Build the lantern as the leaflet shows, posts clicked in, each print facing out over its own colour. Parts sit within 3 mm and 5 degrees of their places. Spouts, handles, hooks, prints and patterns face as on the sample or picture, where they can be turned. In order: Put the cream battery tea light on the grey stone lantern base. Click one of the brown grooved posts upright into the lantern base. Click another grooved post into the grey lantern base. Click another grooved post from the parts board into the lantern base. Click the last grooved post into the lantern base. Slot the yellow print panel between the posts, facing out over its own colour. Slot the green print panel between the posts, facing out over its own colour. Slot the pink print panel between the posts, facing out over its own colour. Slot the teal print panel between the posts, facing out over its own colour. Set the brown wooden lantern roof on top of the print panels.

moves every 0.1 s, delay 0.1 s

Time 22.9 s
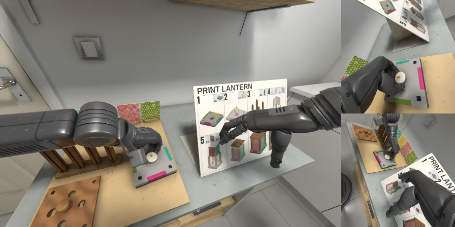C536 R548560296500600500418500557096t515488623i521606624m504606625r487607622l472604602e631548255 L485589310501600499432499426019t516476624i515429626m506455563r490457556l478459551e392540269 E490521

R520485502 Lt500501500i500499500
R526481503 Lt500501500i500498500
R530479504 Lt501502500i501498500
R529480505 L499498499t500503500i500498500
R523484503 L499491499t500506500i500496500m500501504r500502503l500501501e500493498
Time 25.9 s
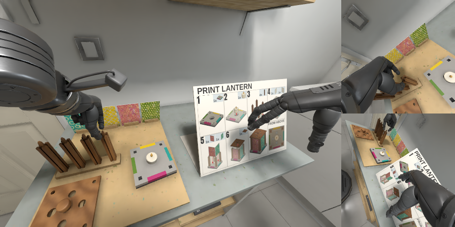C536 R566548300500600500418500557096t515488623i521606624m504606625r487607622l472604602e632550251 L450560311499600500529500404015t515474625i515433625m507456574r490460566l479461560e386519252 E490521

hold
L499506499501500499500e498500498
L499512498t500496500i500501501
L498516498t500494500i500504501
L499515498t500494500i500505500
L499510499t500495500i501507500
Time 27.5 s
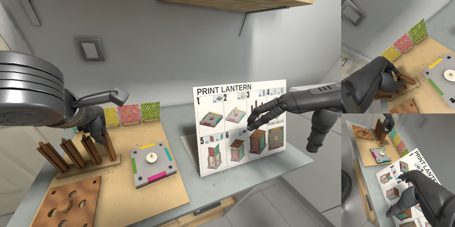C536 R566549300500600500418500557096t515488623i521606624m504606625r487607622l472604602e632550251 L450567311500600500529500404003t515466624i516440625m507456569r490460561l479460555e385522253 E490521

L499483499m500500497r500499497l500499498
L499488499
Lm500500497l500499498
hold
Lm500499498r500499499l500499499
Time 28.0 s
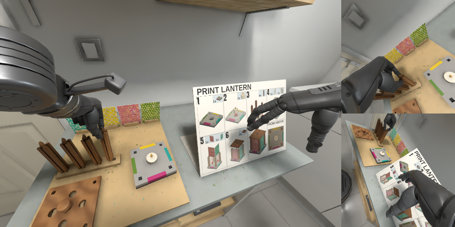C536 R566549300500600500418500557096t515488623i521606624m504606625r487607622l472604602e632550251 L450561311500600500529500404003t515466624i516440625m507456565r490459557l478459552e385520252 E490521

hold
L504498499501500499500
L511497500504499498500r499498499
L523496502507498496500
L535495504511497495500e519489514
L545494506513496493500e527485518
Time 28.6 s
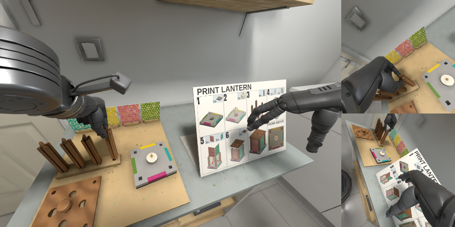C536 R566549300500600500418500557096t515488623i521606624m504606625r487607622l472604602e633550251 L455560311503600505530504405004t515466624i516440625m507455563r490457556l478458551e388519254 E490521

L551493506515495492500
L551494506515495492500
L548496505515496492500
L539499505512497493500
L527504503509497495500e526496514
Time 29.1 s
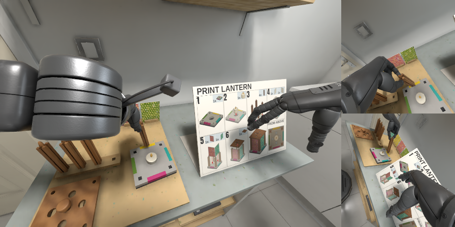C536 R566549300500600500418500557096t515488623i521606624m504606625r487607622l472604602e632550251 L478557316513595529538522410004t515466624i516440625m507455563r490457556l478458551e404512264 E490521

L516508502506498497500e517499510
L507513500e510502507
L502512499
L499507499t506466483
hold
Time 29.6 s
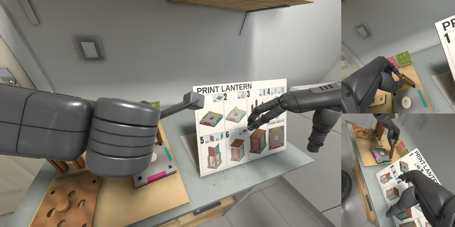C536 R565548299500600500418500557096t515488623i521606624m504606625r487607622l472604602e632550251 L487561317517591538542528414004t515466624i516440625m507455563r490457556l478458551e411512269 E490521

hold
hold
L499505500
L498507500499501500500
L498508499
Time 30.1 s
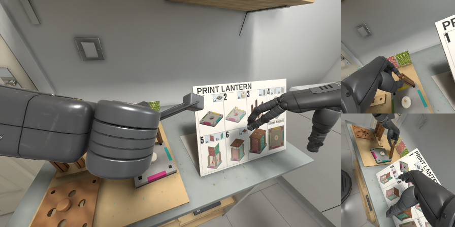C536 R565548300500600500418500557096t515488623i521606624m504606625r487607622l472604602e632550252 L487562317517591538542528414003t516466624i516440625m507455563r490457556l478458551e411512269 E490521

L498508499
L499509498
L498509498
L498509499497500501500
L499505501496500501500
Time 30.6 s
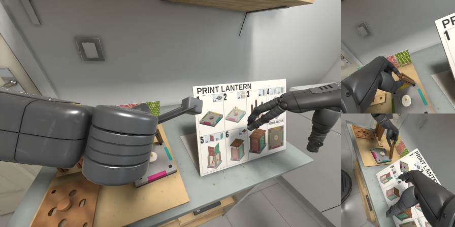C536 R566549300500600500418500557096t515488623i521606624m504606625r487607622l472604602e632550252 L486563316517591538541528413003t517466624i516440625m507455563r490457556l478458551e411513270 E490521

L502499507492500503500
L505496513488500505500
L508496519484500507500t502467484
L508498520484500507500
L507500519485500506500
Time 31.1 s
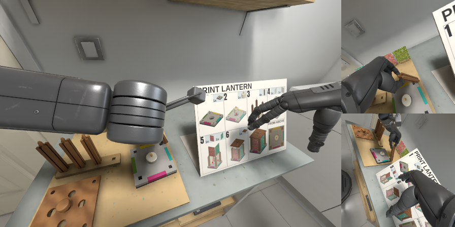C536 R565548299500600500418500557096t515488623i521606624m504606625r487607622l472604602e632550251 L488564320511597523540517410003t518465624i516440625m507455563r490457556l478458551e415514272 E490521

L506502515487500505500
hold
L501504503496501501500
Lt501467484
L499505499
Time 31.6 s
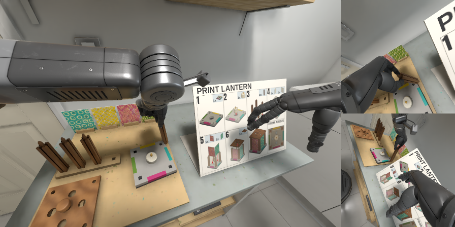C536 R565549300500600500418500557096t515488623i521606624m504606625r487607622l472604602e632550251 L490563326505600506539503408003t518465624i516440625m507455563r490457556l478458551e422514275 E490521

hold
L500507499
L500511499500500501500e503500501
L499515499
L499514499
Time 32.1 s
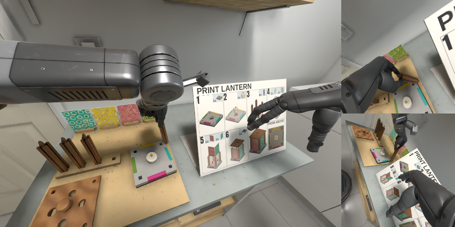C536 R565548300500600500418500557096t515488623i521606624m504606625r487607622l472604602e632550252 L490565326505600505539503408003t517465624i515439625m507455563r490457556l478458551e422515276 E490521

L498507498
hold
hold
hold
hold
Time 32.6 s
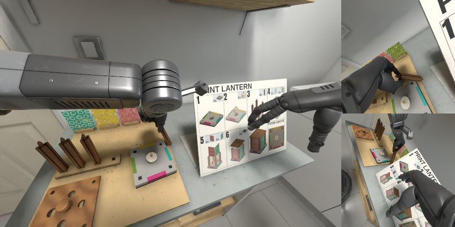C536 R565548299500600500418500557096t515488623i521606624m504606625r487607622l472604602e632550251 L490569326504600505539503408003t516465624i515439625m507455563r490457556l478458551e422516276 E490521

L500493499t501483494i503518494
L500488499t501500500i500501500
L499488499t500501500i500499500
Lt500501500
Lt500501499i500499499
L499498499t500502499i500498499
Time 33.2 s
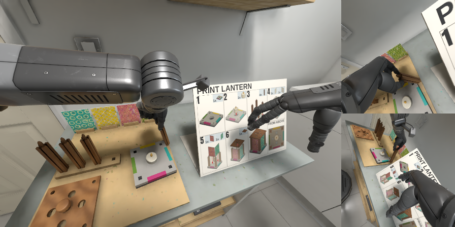C536 R565548299500600500418500557096t515488623i521606624m504606625r487607622l472604602e632550251 L490565326504600505539503408007t516468624i515437626m507455563r490457556l478458551e422515275 E490521

L500492499t500504500i500496500
L500485499t500503500
L499478499t500503500i500499500m500501505r500501502l500501501
L499476499t499498501i500503500m499502511r501503510l501503509
L499483499500503500500t499497501i500505500m499501510
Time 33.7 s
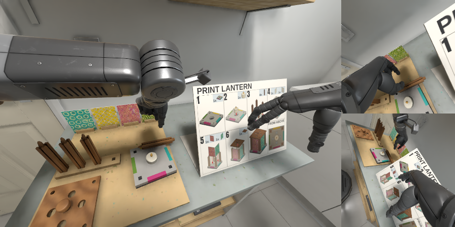C536 R565548299500600500418500557096t515488623i521606624m504606625r487607622l472604602e632550251 L490562326504600505539503408012t516472624i515433625m507455563r490457556l478458551e422513274 E490521

L500492499500507500500t499496500r500501507
L500498499500512501500i500503500
L500498500500516501500t500495499i500505499r499500500l500499500e491503499
L500498500499519502500t500499500i500502500r500500501
L500498500499521502500t500499500i500502500r501500500
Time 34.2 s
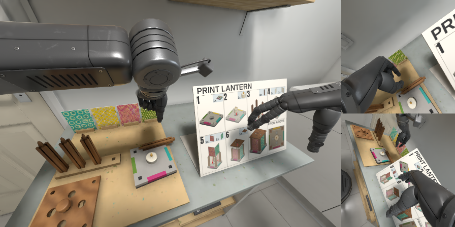C536 R565548299500600500418500557096t515488623i521606624m504606625r487607622l472604602e632550251 L491557326504600504525503403004t515467624i516439625m506456574r490460566l479461560e420513273 E490521

L501500500499521502500t501495499i501506499m500500499r500500499l500500499
L500499500499521501500t500501500i500501500m500500501r499500500l500501500
L501498500499521501500t500496499i500504499m500500499r500500499
L500498500499521501500t499502501i499497501m500500501r500500501
L501498500499520501500t500501501e491509501
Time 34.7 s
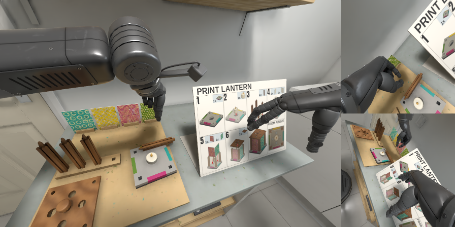C536 R565549300500600500418500557096t515488623i521606624m504606625r487607622l472604602e632550251 L491557327502600502494502400000t515465624i516443625m506456574r490460566l478461559e413518273 E490521

L500499500499518501500
L500498499499514501500
L500499499500510501500i500499500
hold
L499499499500502500500
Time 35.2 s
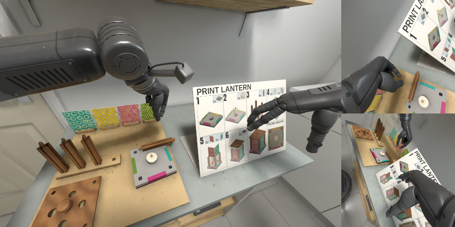C536 R565549300500600500418500557096t515488623i521606624m504606625r487607622l472604602e632550251 L492557327500600499465499406002t515466625i516441626m506456575r490460566l478461559e410522274 E490521

hold
L499499499
hold
L500502499
L500506498
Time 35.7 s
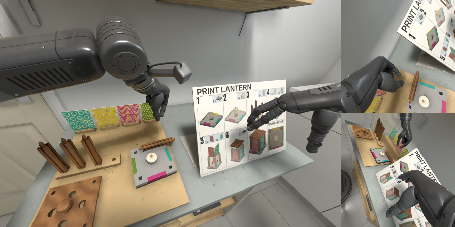C536 R565549300500600500418500557096t515488623i521606624m504606625r487607622l472604602e632550251 L492557327500600499462499407002t515466625i516441626m506456575r490460566l478461559e410522274 E490521

L500510497
L499512498
L499512499
L499512499
L499509499
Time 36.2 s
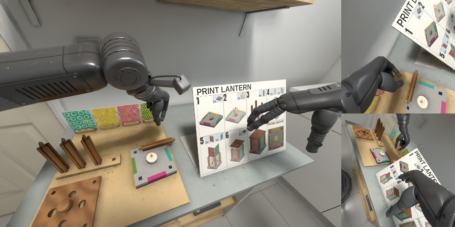C536 R565549300500600500418500557096t515488623i521606624m504606625r487607622l472604602e632550251 L492562327500600499462499407002t515466625i516441626m506456575r490460566l478461559e409524275 E490521

hold
L499500499
hold
hold
L499503499
L499507499
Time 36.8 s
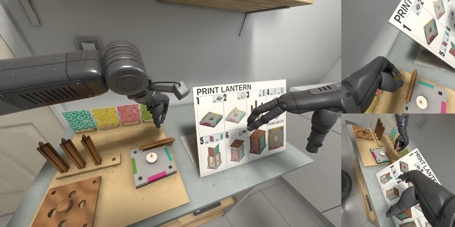C536 R565549300500600500418500557096t515488623i521606624m504606625r487607622l472604602e632550251 L492564327500600500462499407002t515466625i516441626m506456575r490460566l478461559e409526276 E490521

hold
hold
hold
L500503498e500498499
L500507499
L499507499
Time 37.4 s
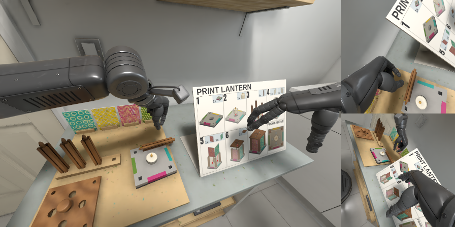C536 R565549300500600500418500557096t515488623i521606624m504606625r487607622l472604602e632550251 L492567327500600500462499407002t515466625i516441626m506456575r490460566l478461559e408526276 E490521

hold
hold
hold
L499492499
L499484499t500502500i500498500
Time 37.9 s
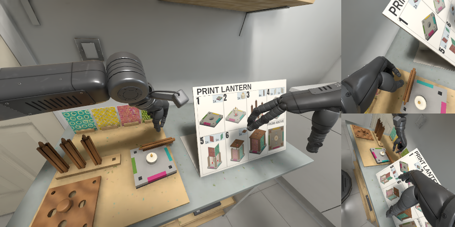C536 R565549300500600500418500557096t515488623i521606624m504606625r487607622l472604602e632550251 L492568327500600499462499407002t515466625i516441626m506456575r490460566l478461559e408527276 E490521

L500476499t500506500i499493500
L500473498t500506500
L500476498
L499480499
L499484499
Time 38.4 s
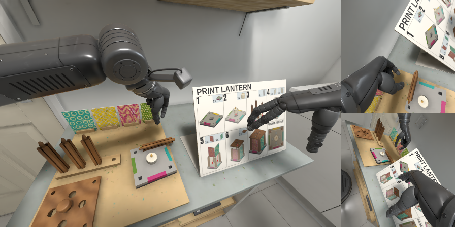C536 R565549300500600500418500557096t515488623i521606624m504606625r487607622l472604602e632550251 L492559327500600500462499407011t515472625i515435626m506456575r490460566l478461559e410523275 E490521

L499486499
L499491499
L499495499
hold
hold
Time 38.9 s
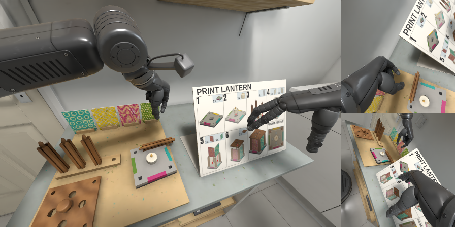C536 R565549300500600500418500557096t515488623i521606624m504606625r487607622l472604602e632550251 L492554327499600499462499407012t515472625i515434626m506456575r490460566l478461559e411521274 E490521

hold
L497502498500498497500t500502500i500498500
L495505497500495495500
L491509497500491492500t500502500e486505495
L489512496500487490500e484506494
L487514495500485487500e478509491
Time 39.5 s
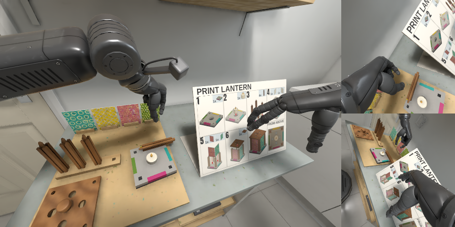C536 R565549300500600500418500557096t515488623i521606624m504606625r487607622l472604602e632550251 L490556326507600500470502405014t515474625i515433626m506456575r490460566l478461559e408522273 E490521

L487515494500484486500
L487517495500484486500
L487515495500484486500
L487516494499485487500
L487516493499484487500
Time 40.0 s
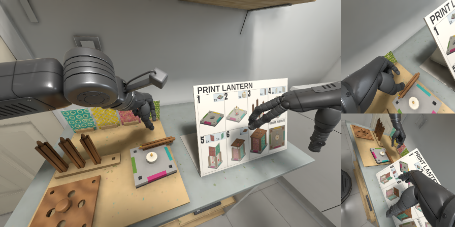C536 R566548299500600500418500558096t515488623i521606624m504606625r487607622l472604602e632550251 L485563324529596505497506400015t515474625i515433626m506456575r490460566l478461559e397527268 E490521

L487518494499484487500
L487518494500484486500
L487518494500484486500
L488517494500484487500
L490518494499486489500
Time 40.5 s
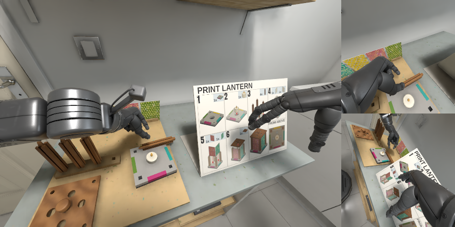C536 R566548299500600500418500557096t515488623i521606624m504606625r487607622l472604602e632550251 L481571322546588513522503402015t515474625i515433626m506456575r490460566l478461559e389535265 E490521

L492518495499489491500
L494520497500494494500e494513497
L496519498500497497500
L499512499
L500505499
